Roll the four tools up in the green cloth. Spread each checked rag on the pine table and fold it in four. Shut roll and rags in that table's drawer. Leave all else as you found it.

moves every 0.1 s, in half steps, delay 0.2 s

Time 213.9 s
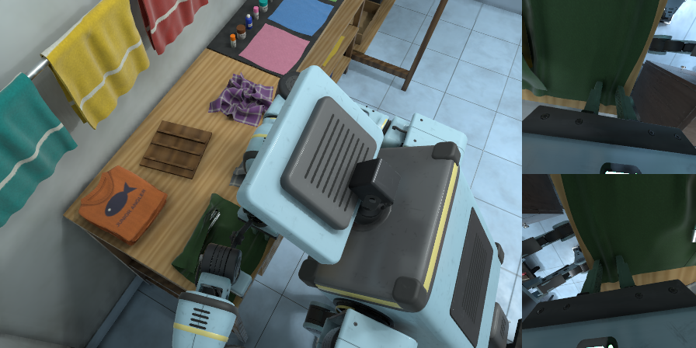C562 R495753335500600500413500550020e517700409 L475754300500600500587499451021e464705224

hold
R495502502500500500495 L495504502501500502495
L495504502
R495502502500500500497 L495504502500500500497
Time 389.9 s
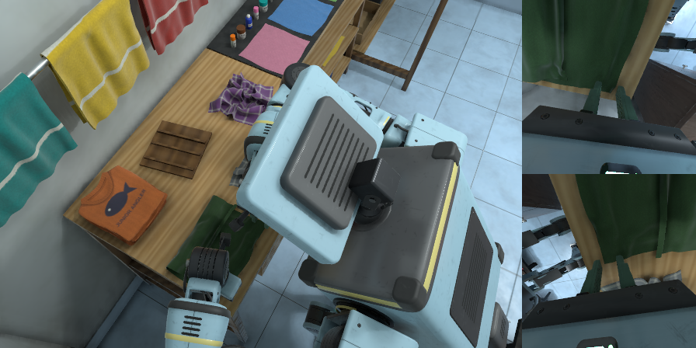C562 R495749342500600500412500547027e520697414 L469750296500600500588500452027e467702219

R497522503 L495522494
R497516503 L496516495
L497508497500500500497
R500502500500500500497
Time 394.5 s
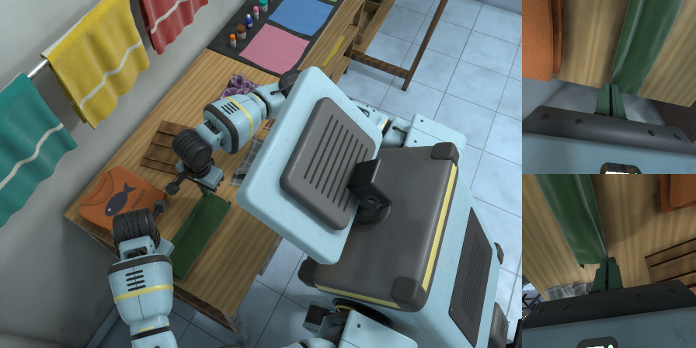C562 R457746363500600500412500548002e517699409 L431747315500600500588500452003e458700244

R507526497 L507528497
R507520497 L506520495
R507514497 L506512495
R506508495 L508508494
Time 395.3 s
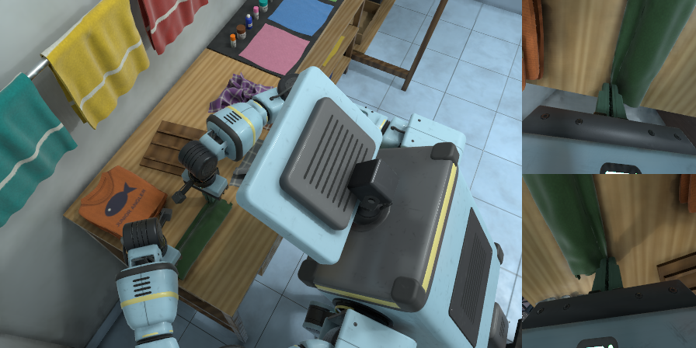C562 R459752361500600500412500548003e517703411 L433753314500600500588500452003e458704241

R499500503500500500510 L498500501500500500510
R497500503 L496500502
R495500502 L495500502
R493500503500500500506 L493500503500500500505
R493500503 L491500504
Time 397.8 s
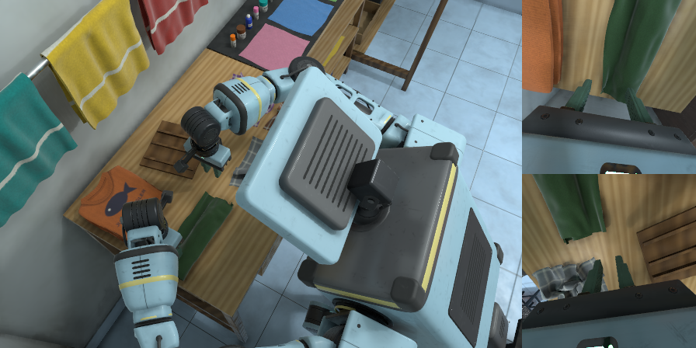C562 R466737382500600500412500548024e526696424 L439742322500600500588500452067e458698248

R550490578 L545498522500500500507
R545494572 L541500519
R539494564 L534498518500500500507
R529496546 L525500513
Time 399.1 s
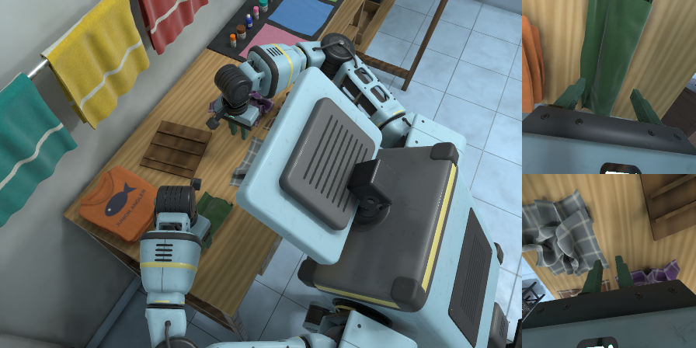C562 R479735404500600500412500548024e544697441 L452744328500600500588500452079e458698252

L502528499500500500497
L500524500
L500522500500500500497e499506498
L500520500e500502496
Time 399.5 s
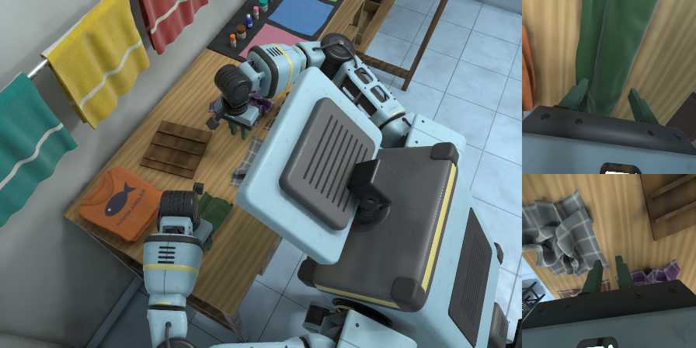C562 R479735404500600500412500548024e544697441 L452750328500600500588500452073e457701252

L500514500
L500510500
R500502500
hold
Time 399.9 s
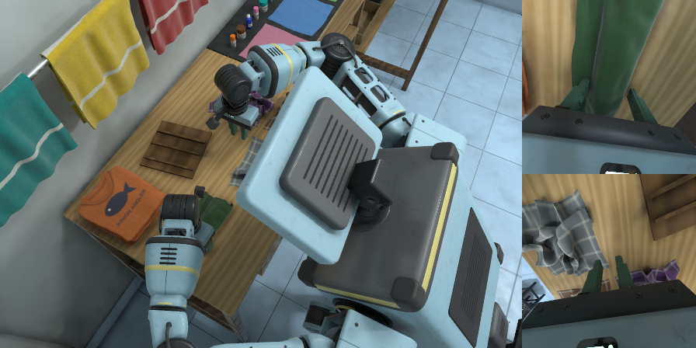C562 R479735404500600500412500548024e544697441 L452753328500600500588500452070e457702251

L500500500500500500497
hold
hold
hold
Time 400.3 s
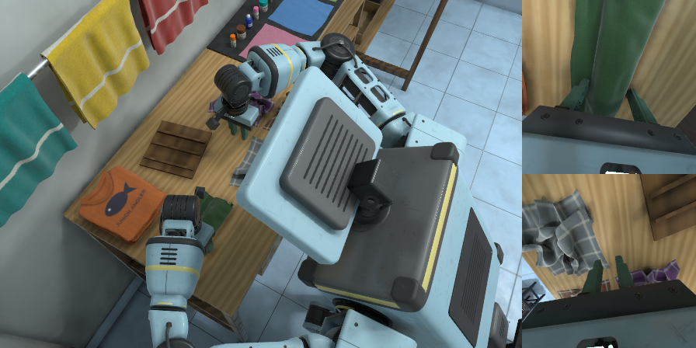C562 R479735404500600500412500548024e544697441 L452753328500600500588500452067e457702251

hold
L500500500500500500497
hold
L498500501500500500497
hold
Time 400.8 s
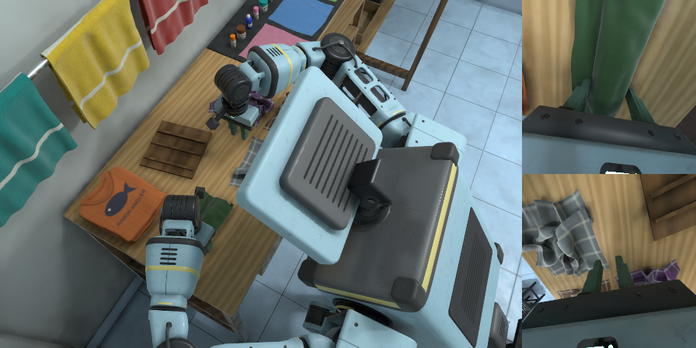C562 R479735404500600500412500548024e544697441 L452753328500600500588500452064e457702251

L501500502500500500497
hold
L500500500500500500497
hold
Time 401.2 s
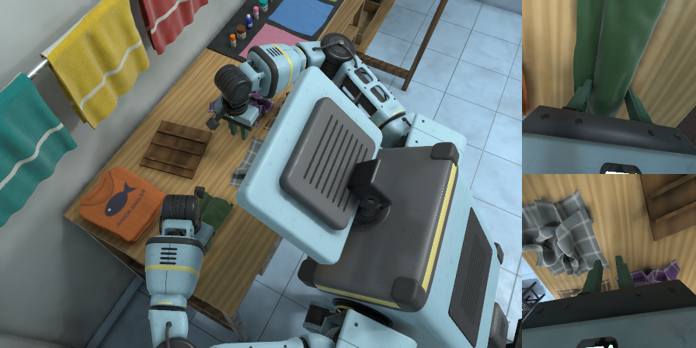C562 R479735404500600500412500548024e544697441 L452753328500600500588500452055e457702252

hold
hold
L500500500500500500497
L500500500500500500496
hold
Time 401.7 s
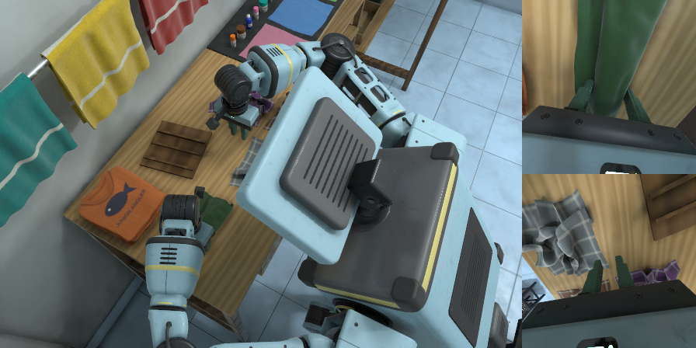C562 R479735404500600500412500548024e544697441 L452753328500600500588500452052e457702252

hold
L498500501500500500497
L498500501500500500508
L500500500500500500497
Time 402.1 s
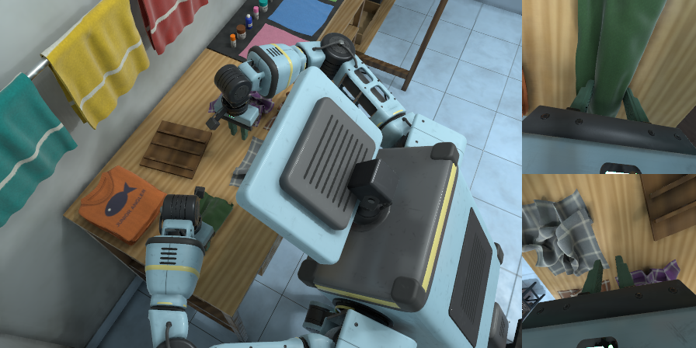C562 R479735404500600500412500548024e544697441 L452753328500600500588500452049e457702252

L500500500
hold
hold
L500500500500500500497
L500500500500500500496
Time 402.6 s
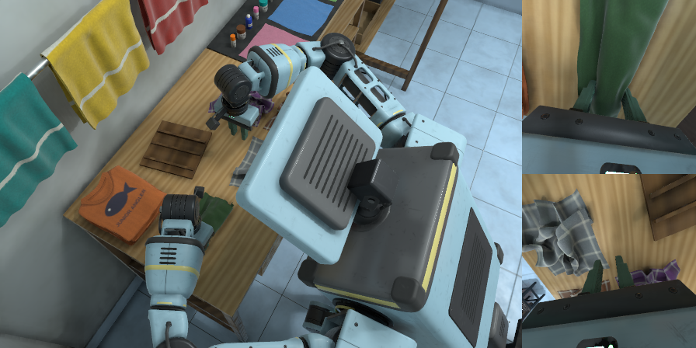C562 R479735404500600500412500548024e544697441 L452753328500600500588500452046e457702252

hold
L500502500500500500497
hold
L500502500
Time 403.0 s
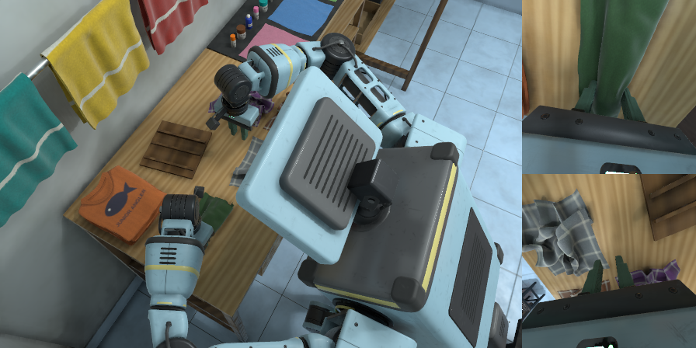C562 R479735404500600500412500548024e544697441 L452753328500600500588500452041e457702252

hold
hold
hold
hold
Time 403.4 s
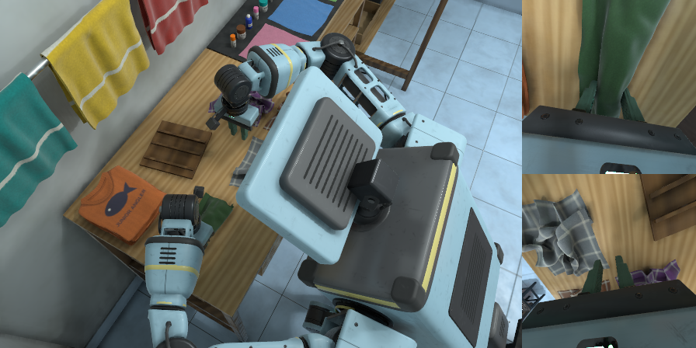C562 R479735404500600500412500548024e544697441 L451753328500600500588500452041e457702252

hold
hold
hold
hold
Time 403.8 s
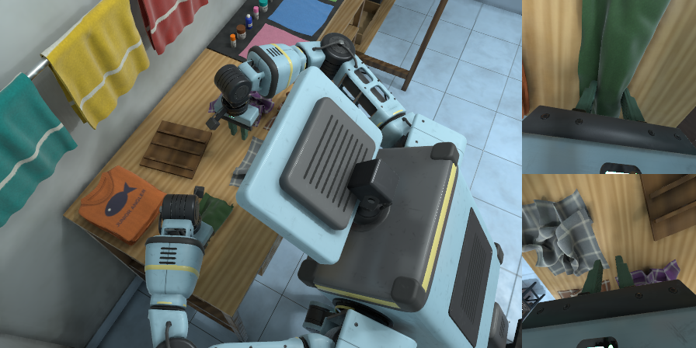C562 R479735404500600500412500548024e544697441 L452753328500600500588500452041e457702252

hold
hold
hold
hold
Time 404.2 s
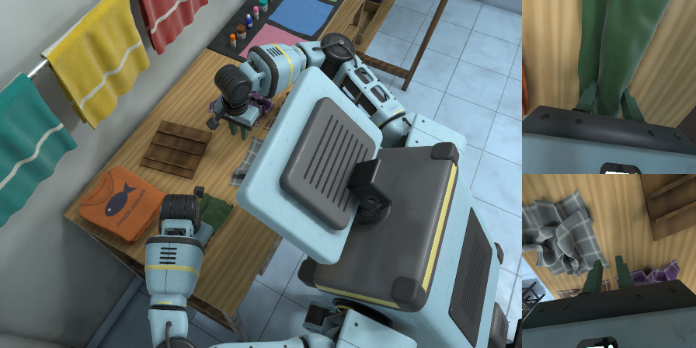C562 R479735404500600500412500548024e544697441 L452753328500600500588500452041e457702252

hold
L500492500
L500482500
L500470500
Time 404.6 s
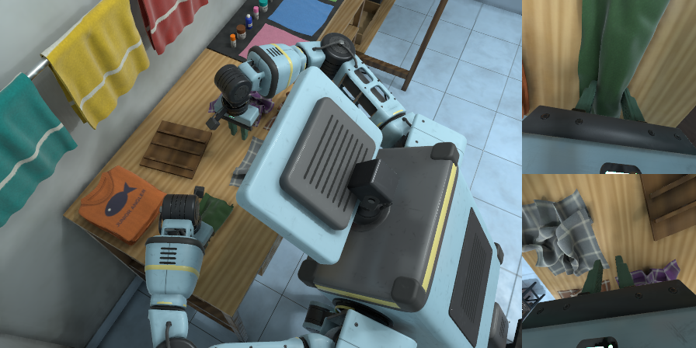C562 R479735404500600500412500548024e544697441 L452753328500600500588500452042e457701252

L502466499500500500497
L502470499
L502476499500498500500
L500484500500486500500
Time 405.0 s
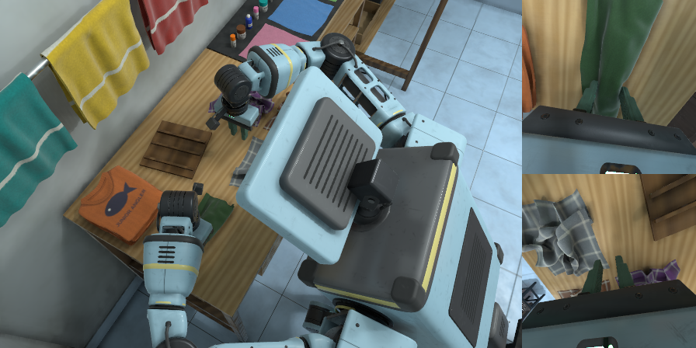C562 R479735404500600500412500548024e544697441 L452746328500600500588500453037e457699252

L501492497500472500500
L500498496500466500500e502490495
L502498495500466500500
L502498495502468499500
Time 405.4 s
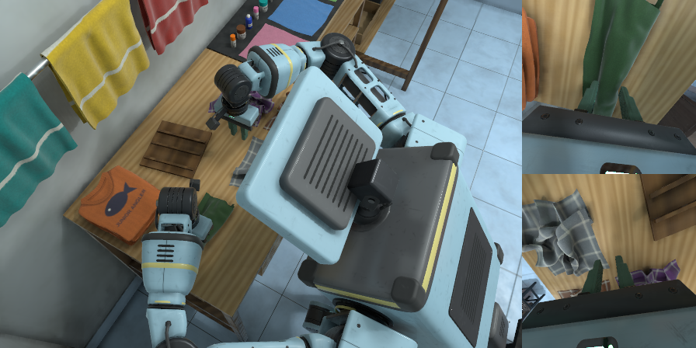C562 R479735404500600500412500548024e544697441 L452744328499600500595500469037e458697251

L501498493502468499500
L503498492499466498500
L503496492499466498500
L502498490500466500500
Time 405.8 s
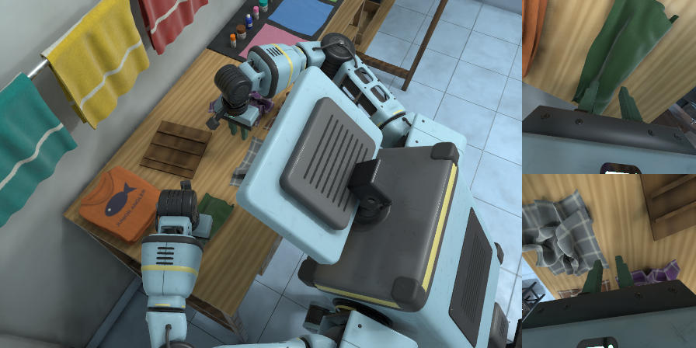C562 R479735404500600500412500548024e544697441 L452744326500600500600500490037e458696250

L502498490500466500500
L502498490500466500500e504490489
L502498490500466500500
L501498488500468500500
